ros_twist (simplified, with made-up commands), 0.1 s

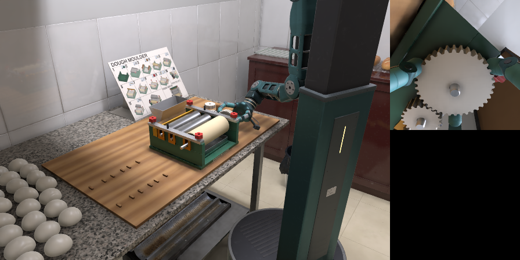R 209 202 96, -39 92 -1, -16 -6 99, 81, tips 0 -49 152, 42 25 152, -42 24 152. Base. Camera -788 871 644, 80 -41 -44, -46 -89 -1

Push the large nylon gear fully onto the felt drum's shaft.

twist: {linear: {x: 0.000, y: 0.000, z: 0.000}, angular: {x: 0.00, y: 0.00, z: 0.00}}
gripper: {position: 0.067}
thumb: {thumb_x: 0.000, thumb_y: -0.067, thumb_z: 0.019}
index: {index_x: 0.078, index_y: 0.046, index_z: 0.043}
middle: {middle_x: -0.079, middle_y: 0.046, middle_z: 0.043}
cmd_vel: {linear: {x: 0.000, y: 0.000}, angular: {z: 0.00}}
